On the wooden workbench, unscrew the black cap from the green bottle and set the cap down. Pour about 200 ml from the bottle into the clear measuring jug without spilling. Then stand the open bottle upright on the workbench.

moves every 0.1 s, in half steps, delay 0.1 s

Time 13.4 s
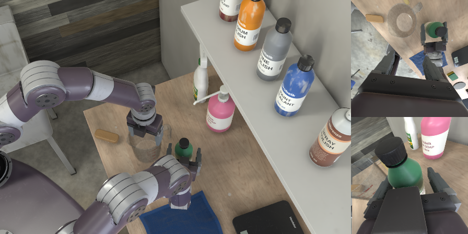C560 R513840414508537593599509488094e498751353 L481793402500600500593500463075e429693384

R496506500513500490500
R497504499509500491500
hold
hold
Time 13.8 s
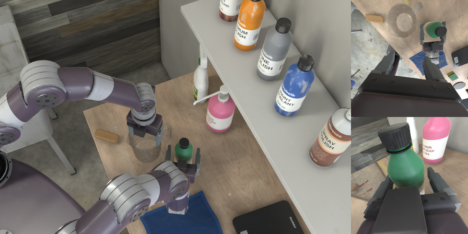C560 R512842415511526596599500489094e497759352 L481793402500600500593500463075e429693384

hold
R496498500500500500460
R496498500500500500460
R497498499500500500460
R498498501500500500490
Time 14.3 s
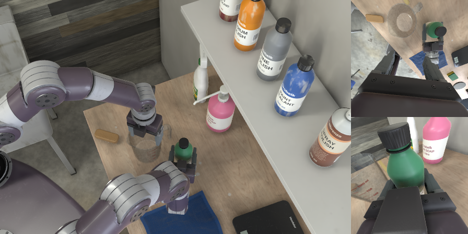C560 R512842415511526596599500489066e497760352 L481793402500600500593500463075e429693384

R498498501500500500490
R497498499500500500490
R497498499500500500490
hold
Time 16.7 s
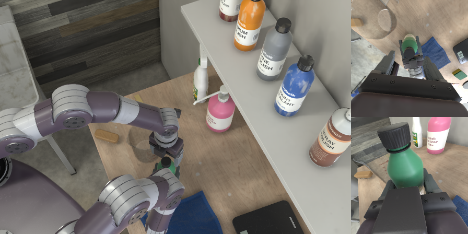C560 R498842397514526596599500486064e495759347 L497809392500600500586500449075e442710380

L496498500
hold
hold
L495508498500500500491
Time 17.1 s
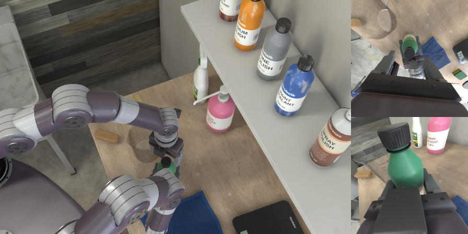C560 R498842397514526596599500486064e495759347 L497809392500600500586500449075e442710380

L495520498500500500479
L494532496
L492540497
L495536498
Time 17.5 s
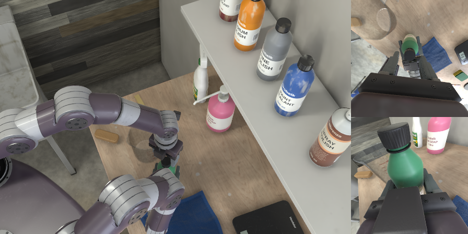C560 R498842397514526596599500486064e495759347 L496813392499600500586500449054e443713380

L496524500
L497510499
L496502500501502497497
hold
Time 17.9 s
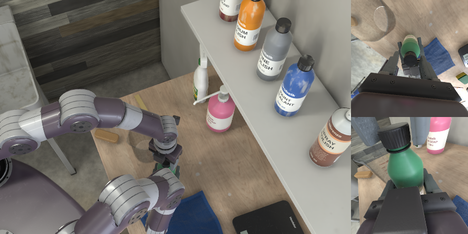C560 R498842397514526596599500486064e495759347 L496819392499600500586500449054e445716380

L497498499500500500460
L497498499500500500460
L496498500500500500490
L496498500500500500490
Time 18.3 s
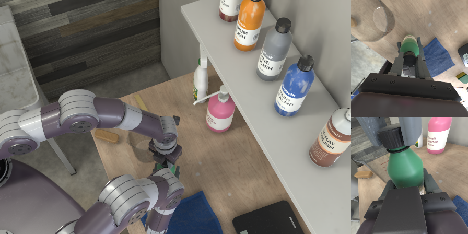C560 R498842397514526596599499486064e495759347 L496819392500600500585500448032e445716380

L496498500500500500490
hold
hold
hold
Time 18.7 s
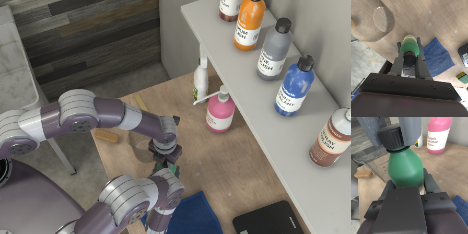C560 R498842397514526596599499486064e495759347 L496819392500600500585500448032e444716380

hold
L496498500500474500500
L496498500500448500500
L496498500500422500500
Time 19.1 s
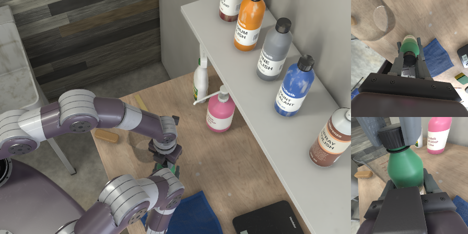C560 R498842397514526596599499486064e495759347 L496819392500600500587500450032e444716380

L496498502500404500500
L496498502500396500500
L496498500500396500500
L496498500503396501500
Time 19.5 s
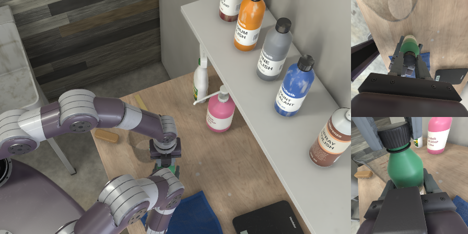C560 R498842397514526596599499486064e495759347 L496819392500600499600500510032e444716380

L496498500503394501500
L496498502502394499500
L496498502502396499500
L496498502503396501500
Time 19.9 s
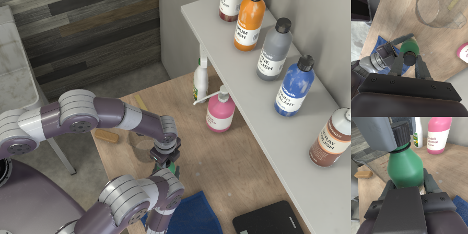C560 R498842397514526596599499486064e495759347 L496819392500600499555501584032e444716380

L496498502503394501500
L494498501503394501500
L494498501503396501500
L494498501503396501500
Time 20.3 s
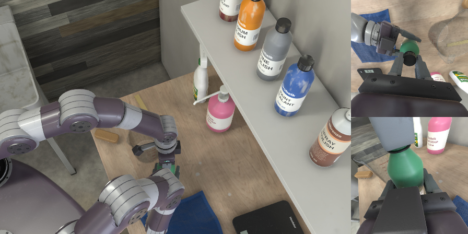C560 R498842397514526596599500486064e495759347 L496819392500600499479501598032e444716380

L495498503503394501500
L494496501503394501500
L494496501503396501500
L494496501502396504500
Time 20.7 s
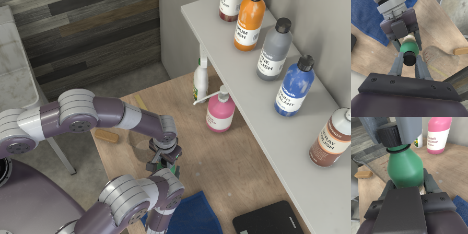C560 R498842397514526596599500486064e495759347 L496819392501600499415501553032e444716380

L494496501502396504500
L494498501502396504500
L494498501501394502500
L494498501501394502500
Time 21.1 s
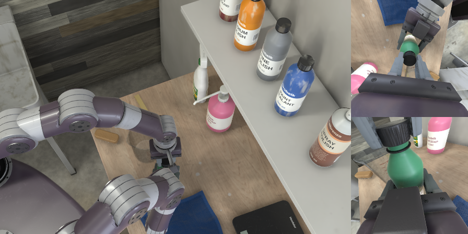C560 R498842397514526596599500486064e495759347 L496819392501600499402501478032e444716380

L494498501502396504500
L496498500502396504500
L495498498501398502500
L493498499501410502500
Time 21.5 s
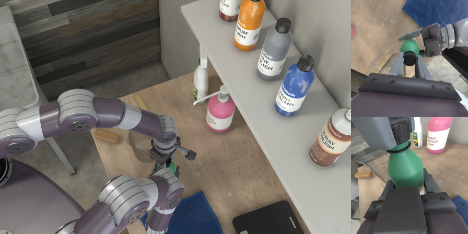C560 R498842398514526596599500486064e495759347 L496818392501600500439500421032e444716380

L496496500500430500500
L496494500500460500500
L496490500500486500500
L496488500
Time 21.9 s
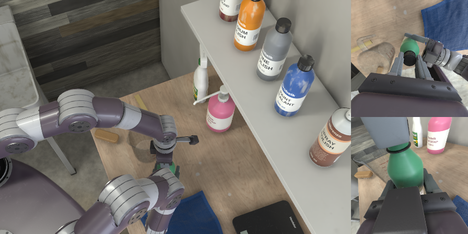C560 R498842397514526596599500486064e495759347 L496818392500600500497500400032e444716380

L498486501
hold
hold
hold
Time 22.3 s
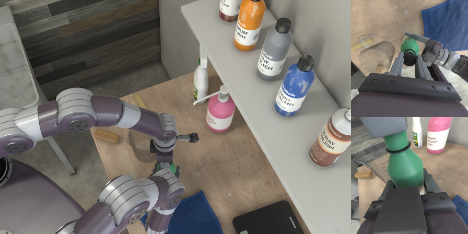C560 R498842397514526596599500486064e495759347 L496816392500600500498500400032e443715380

L496484500
L492472506500498500500
L476474529500492500500
L457482554500486500500
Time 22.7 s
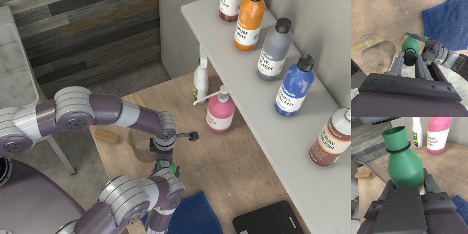C560 R498842397514526596599500486064e495759347 L496813393500600500498500400032e442713380

L442490574500482500500
L436498585501478502500
L435500588501476502500
L435500586501476502500
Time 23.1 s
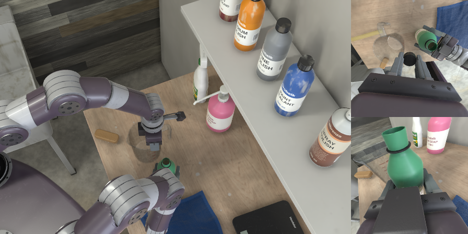C560 R498842397514526596599500486064e495759347 L485811408500600499512499401032e437707389

L437500587502476499500
L436506585502476499500
L438516585501476502500
L441530581501478502500
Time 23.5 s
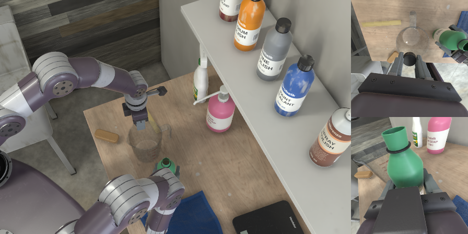C560 R498842397514526596599500486064e495759347 L472812427500600499530499405032e429706400

L447552571502480499500
L454572562502482499500
L462584551503486501500
L468592540503490501500
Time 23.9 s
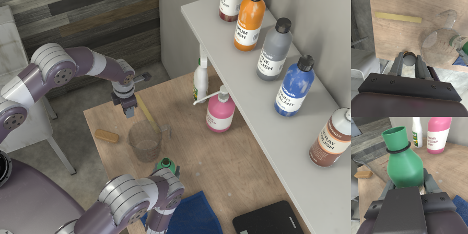C560 R498842397514526596599500486064e495759347 L461823443500600499544499410032e426714412

L472596535502492499500
L474596534502492499500
L477596531502492499500
L479592525502494499500
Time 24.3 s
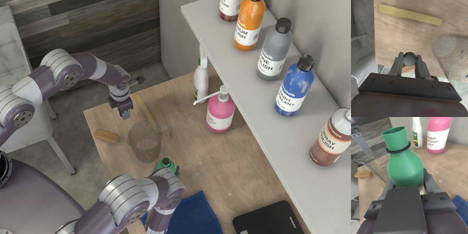C560 R498842397514526596599500486064e495759347 L454844452499600499550500414032e425732421

L487584515
L494570505504498498500
L497548499
L501528497
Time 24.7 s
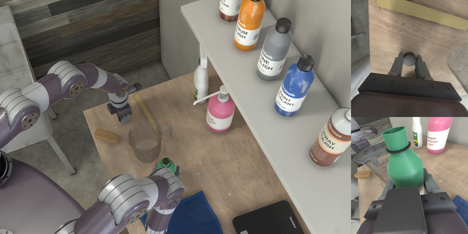C560 R498842397514526595599500486064e495759347 L452862456499600499553500415032e424749424

L501512497
hold
hold
R500484500 L496502497498500501524
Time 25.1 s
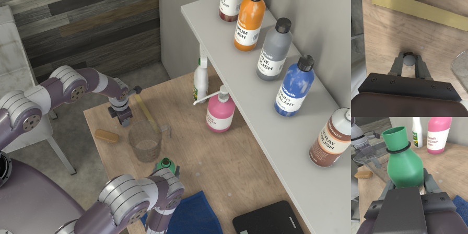C560 R498842397514526596599500486064e495759347 L452866456500600501554501416032e424753423

R500468500499500498500
R501448506499502489500
R502438513499506478500 L499496498
R506444517497508470500 L499486498
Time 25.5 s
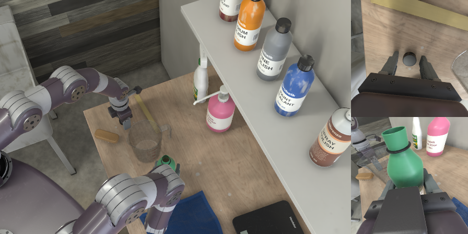C560 R498836398515527595599497485064e495753348 L452866456499600500554500416056e424753424

R507458519497510466500 L497470499499500498505
R508472521495510465500 L492450502496498497500
R507478519495512465500 L485434505491494495515
R506480517492510464500 L469440510483486492500
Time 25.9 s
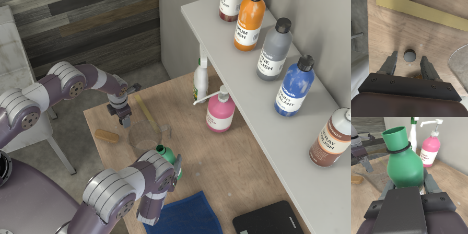C560 R500828402528525592594472479064e488745354 L451860456501600499554499416061e423747424

R506480517492510464500 L457456516478480491513
R505480520490510465500 L456470519475480490500
R505482520490510465500 L462478518477482489504
R506482517490510465500 L472486511483488492500
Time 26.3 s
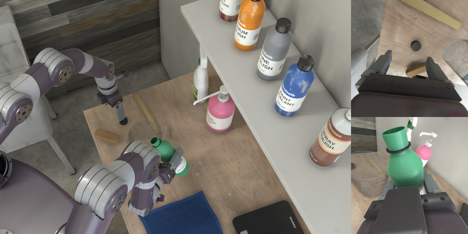C560 R502824406542522588581447475064e479743359 L444850460508598485563483425089e415740430

R507482514490510465500 L482490504489492496500
R507480514488510466500 L491494500
R506482513486510467500
R507482514486510467500
